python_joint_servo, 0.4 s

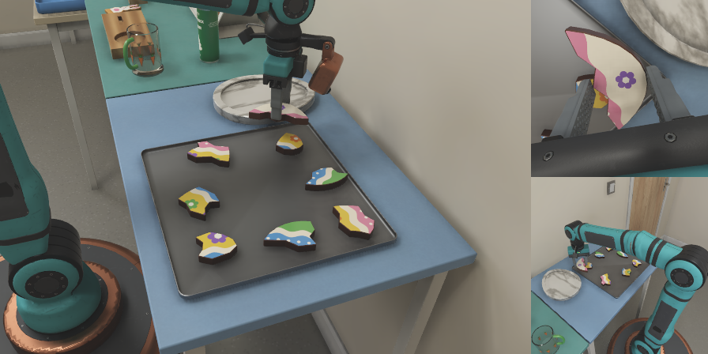R joints 6 -6 110 0 76 38, 582 -60 74, 0 -1 -100, 70 72 -1, 54. Camera 158 -808 589, 36 68 -64, 89 -45 3
arm.servo_j([0.112, -0.110, 1.922, -0.008, 1.327, 0.661])
arm.gripper.move(0.054)

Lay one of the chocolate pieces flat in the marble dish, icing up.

arm.servo_j([-0.068, 0.032, 1.785, -0.004, 1.323, 1.708])
arm.gripper.move(0.051)
